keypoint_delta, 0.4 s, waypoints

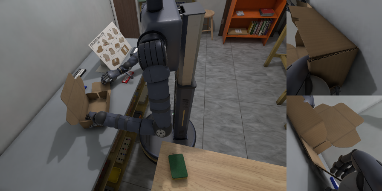R -383 795 883, -73 63 -26, -36 -68 -64, 30, tips 15 25 124, 21 70 125, 4 70 125, -12 70 122, -28 73 109. L -422 799 515, -70 69 -19, 10 -17 -98, 5, tips 14 -39 122, 21 -60 124, 4 -58 124, -12 -56 121, -27 -60 109. Base. Camera 1583, -9 73 68, 99 12 0

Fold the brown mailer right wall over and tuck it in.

R475496505503499489512511495t500503500i500496500m500496500r500493500l500493500 L500508497498499506499497497t504480491i500510497m501506498r501502499l500500500 B500500500
